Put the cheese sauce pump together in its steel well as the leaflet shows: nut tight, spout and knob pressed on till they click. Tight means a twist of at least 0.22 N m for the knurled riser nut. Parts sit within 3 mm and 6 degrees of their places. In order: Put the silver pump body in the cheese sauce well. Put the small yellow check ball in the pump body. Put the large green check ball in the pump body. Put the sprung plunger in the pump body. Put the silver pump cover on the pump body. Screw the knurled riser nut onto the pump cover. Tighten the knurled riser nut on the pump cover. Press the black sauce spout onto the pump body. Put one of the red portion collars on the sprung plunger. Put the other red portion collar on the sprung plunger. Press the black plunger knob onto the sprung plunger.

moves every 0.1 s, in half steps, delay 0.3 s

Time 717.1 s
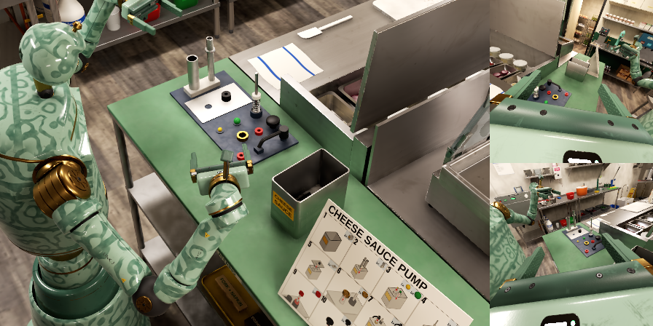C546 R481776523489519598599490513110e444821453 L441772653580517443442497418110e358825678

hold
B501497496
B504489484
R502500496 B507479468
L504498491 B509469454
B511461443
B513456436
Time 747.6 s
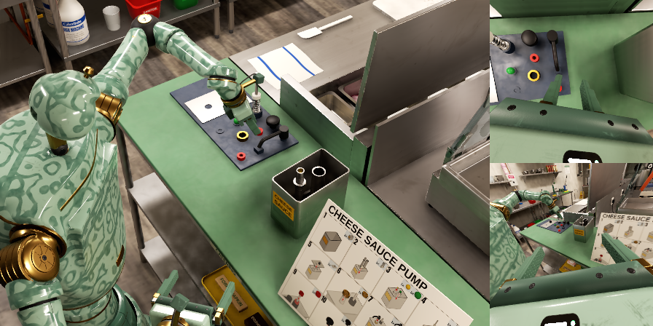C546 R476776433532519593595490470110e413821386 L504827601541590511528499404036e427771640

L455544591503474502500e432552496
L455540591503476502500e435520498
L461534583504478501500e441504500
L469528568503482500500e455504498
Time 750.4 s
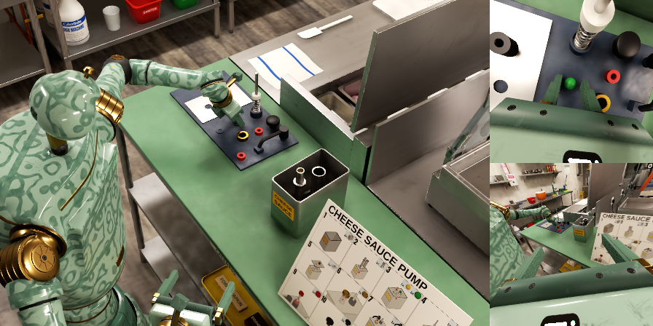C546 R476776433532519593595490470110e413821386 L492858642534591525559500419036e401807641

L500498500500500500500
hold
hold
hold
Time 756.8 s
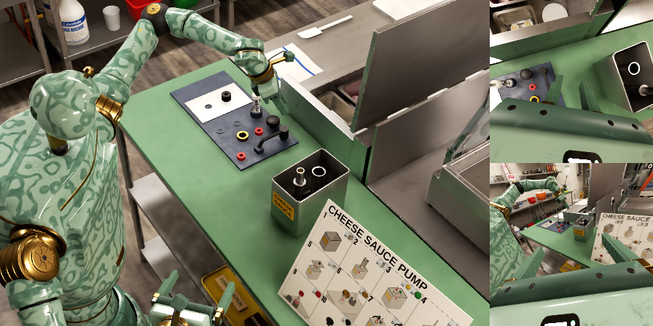C546 R476776433532519593595490470110e413821386 L524807601546589504510499400033e437757633

L455516601503464500500
L455518601503466500500
L456520599503468500500e476612503
L459522589502470501500e474572499
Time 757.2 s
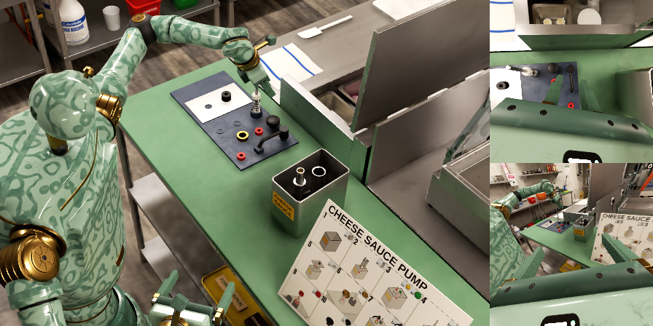C546 R476776433532519593595490470110e413821386 L514809623545588516534500406033e424771641

L463520577502474501500e474542499
L472512556503482502500e480520501
L483506534503490502500e487508501
L492502514e494502501
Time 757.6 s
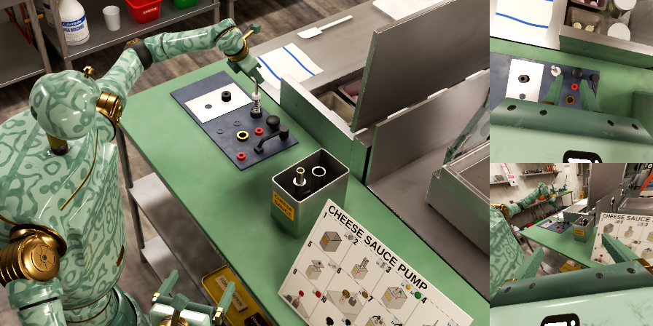C546 R476776433532519593595490470110e413821386 L506813641542588524552499414033e418794642

L497500505e497500500
L499500502500498500500
hold
hold
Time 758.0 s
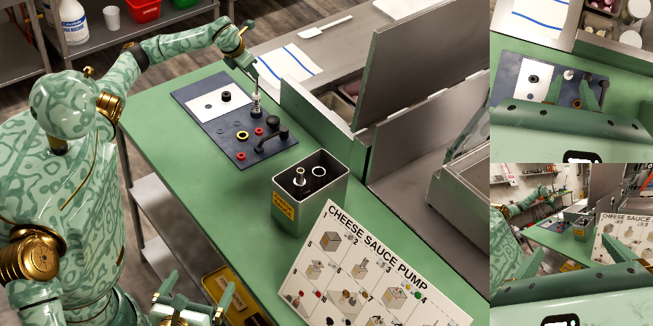C546 R476776433532519593595490470110e413821386 L502815649539588528559500419033e415797642

hold
L505516506500500500497e497500500
L512532514e493494503
L517544517
L520546517
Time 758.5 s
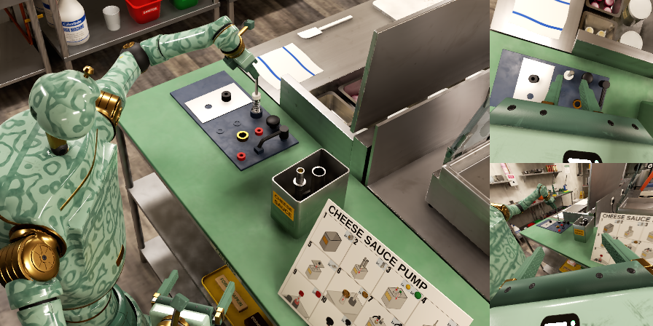C546 R476776433532519593595490470110e412821386 L502815649539588529560500420033e415797642

L518540513
L511530508
L505516503
hold
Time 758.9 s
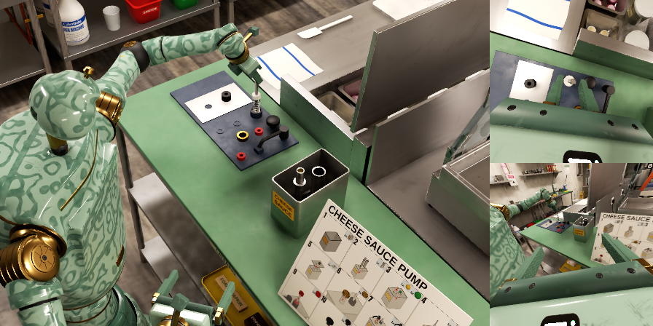C546 R476776433532519593595490470110e413821386 L506824652538588529560500420030e415796642

hold
L500498500
L500498500501500498470
hold
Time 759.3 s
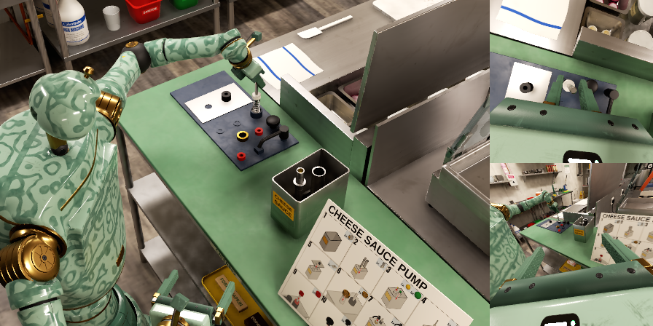C546 R476776433532519593595490470110e413821386 L508828653539588529560500420030e416796642

hold
hold
hold
hold
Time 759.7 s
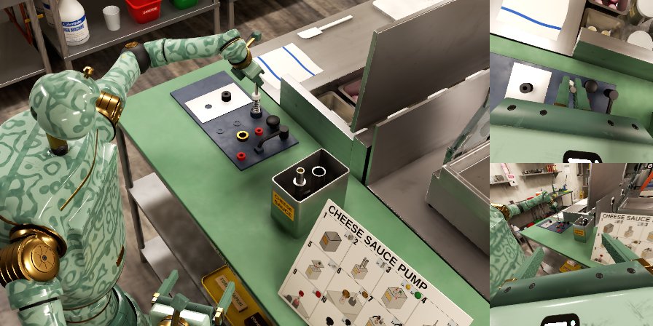C546 R476776433532519593595490470110e413821386 L508828653539587529560500420009e416797642

L499478502
L501456498500502500500
L505436486500506500500
L510424468500510500500
L519430442500518500500
L528444419500524500500
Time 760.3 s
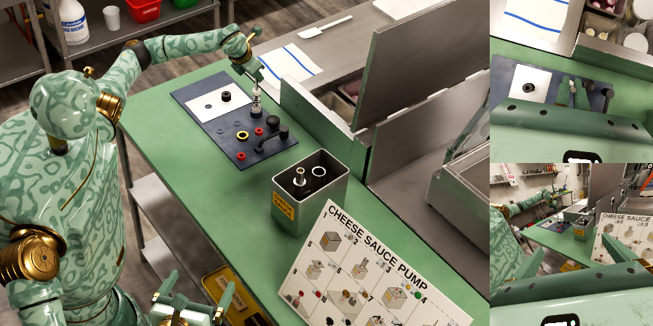C546 R476776433532519593595490470110e413821386 L508822653540587528559500419009e416795643

L533456408500524500500
L532462407500524500500
L532464407498524499500
L533464406498522499500
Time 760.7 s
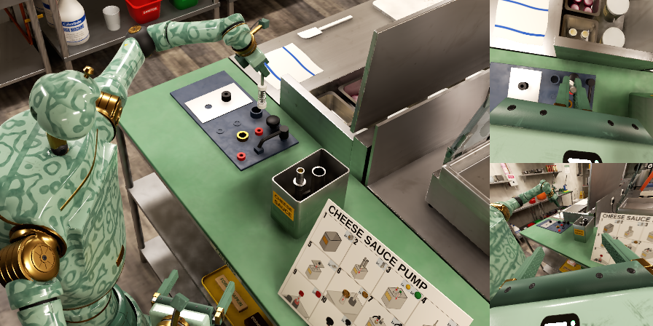C546 R476776433532519593595490470110e413821386 L513808639543587523547500411009e421782643

L534464404498522499500e541434470
L533466406498522499500e543446467
L533466406498522499500e544448462
L533464406500522500500e546454459
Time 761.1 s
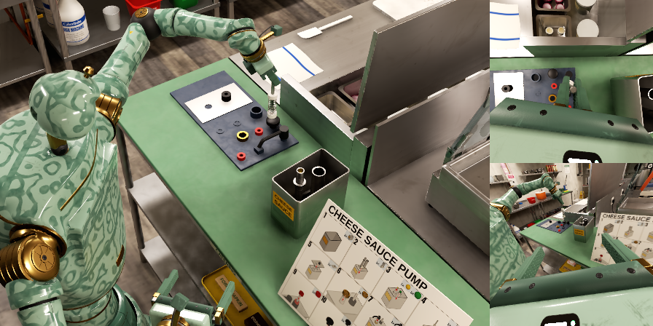C546 R476776433532519593595490470110e413821386 L521800618546587516531501405009e428764639

L531464404500522500500
L534464404498522499500
L534464404498522499500
L533464406498522499500
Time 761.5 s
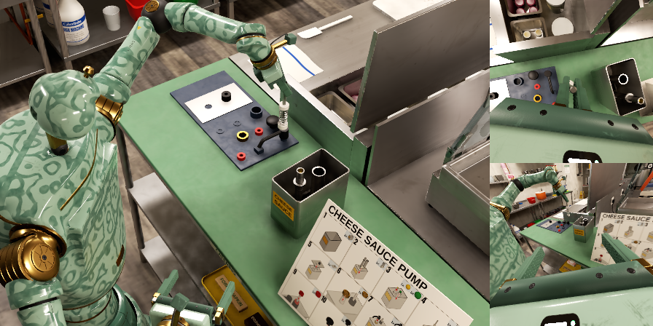C546 R476776433532519593595490470110e412821386 L528793597548588508515501401009e438753630

L533464406500524497500
L533468406500524497500
L531480409498524499500e544492445
L528494419498524499500e540504455
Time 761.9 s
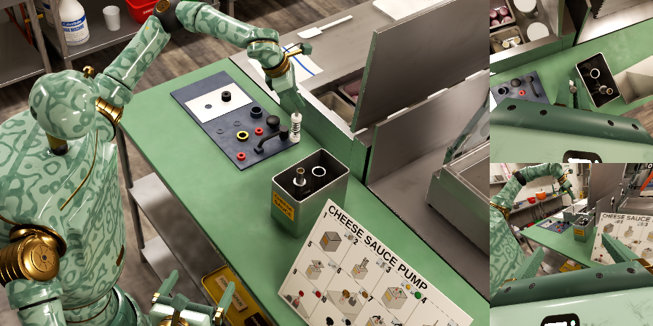C546 R476776433532519593595490470110e412821386 L535785575548588499498500400009e448744619

L519510445500520497500
L509520474500512497500
L501514491
L500504500
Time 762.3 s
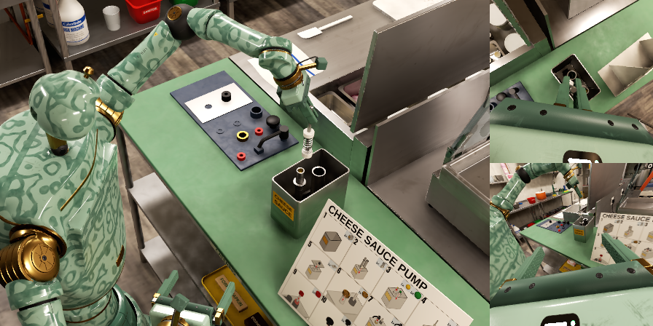C546 R476776433532519593595490470110e413821386 L541782558547588491482500402009e457741606

hold
hold
hold
hold
hold
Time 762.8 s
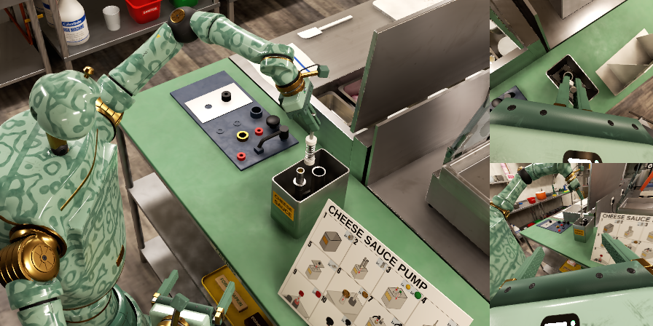C546 R476776433532519593595490470110e413821386 L542785554548587488477500403009e458743605

L515508496
L531518490
L531526490502502501500
L525532493
L512538496501500498500
L500544500
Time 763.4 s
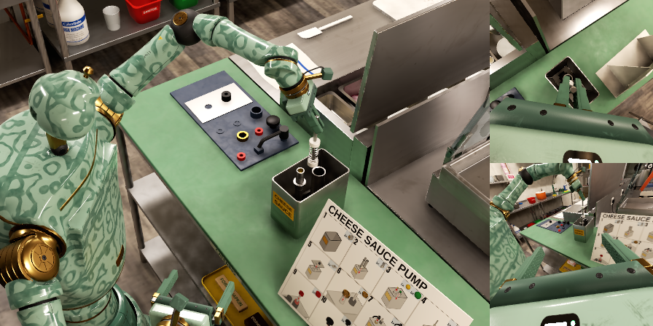C546 R476776433532519593595490470110e413821386 L544787554548587488477500403009e461744603

L498556503
L499570504e511534513
L500568503
L500560503
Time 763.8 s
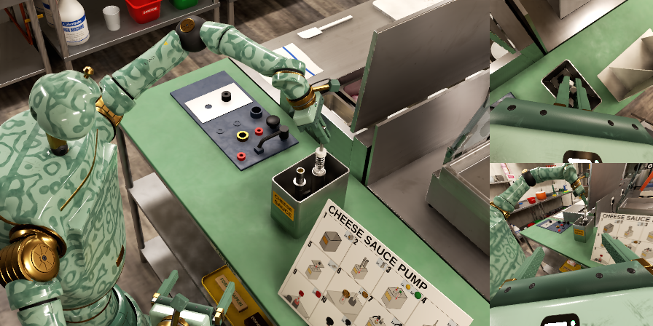C546 R476776433532519593595490470110e413821386 L549795552548587489476500403009e464747601

L498548503
L498542503
L499538502
L500532503
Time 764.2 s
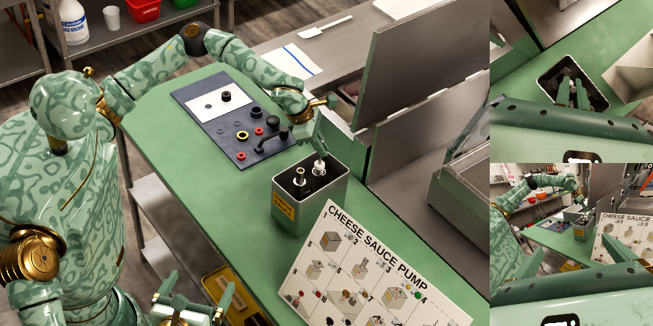C546 R476776433532519593595490470110e413821386 L549808552548587488476500403009e466753603

L498522503
hold
hold
hold
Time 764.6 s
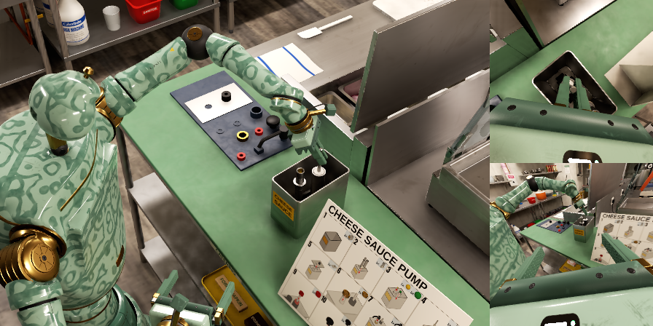C546 R476776433532519593595490470110e413821386 L549814552548587489476500403009e467755603

L500504503500500503515
L500502503
L499500502
hold
L497496500
